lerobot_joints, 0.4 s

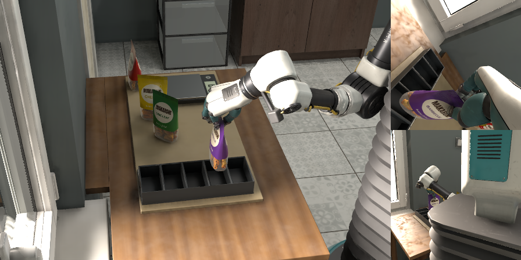R joints 14 4 104 -30 -88 10, 456 -363 212, -18 -38 -91, 91 -42 0, 0, tips 15 36 125, 21 51 126, 4 52 124, -13 50 122, -28 50 109. Torso joints 339. Base. Camera 1141 460 991, -48 -64 -60, -81 59 2
{"j1.pos": 14.1, "j2.pos": 4.4, "j3.pos": 104.4, "j4.pos": -30.0, "j5.pos": -87.9, "j6.pos": 10.0, "grip.pos": 0, "thumb_x.pos": 14.8, "thumb_y.pos": 36.5, "thumb_z.pos": 124.5, "index_x.pos": 20.7, "index_y.pos": 51.5, "index_z.pos": 125.8, "middle_x.pos": 4.0, "middle_y.pos": 51.6, "middle_z.pos": 124.1, "ring_x.pos": -12.5, "ring_y.pos": 50.5, "ring_z.pos": 121.7, "little_x.pos": -27.8, "little_y.pos": 50.1, "little_z.pos": 109.3, "t1.pos": 339.3, "forward.pos": 0.0, "left.pos": 0.0, "turn_left.pos": 0.0}

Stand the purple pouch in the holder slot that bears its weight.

{"j1.pos": 12.6, "j2.pos": 3.9, "j3.pos": 101.6, "j4.pos": -30.5, "j5.pos": -83.9, "j6.pos": 12.5, "grip.pos": 0, "thumb_x.pos": 15.1, "thumb_y.pos": 52.3, "thumb_z.pos": 118.7, "index_x.pos": 20.3, "index_y.pos": 46.3, "index_z.pos": 123.8, "middle_x.pos": 4.0, "middle_y.pos": 51.7, "middle_z.pos": 124.1, "ring_x.pos": -12.1, "ring_y.pos": 49.4, "ring_z.pos": 121.2, "little_x.pos": -27.7, "little_y.pos": 50.1, "little_z.pos": 109.2, "t1.pos": 339.3, "forward.pos": 0.0, "left.pos": -0.1, "turn_left.pos": 0.0}
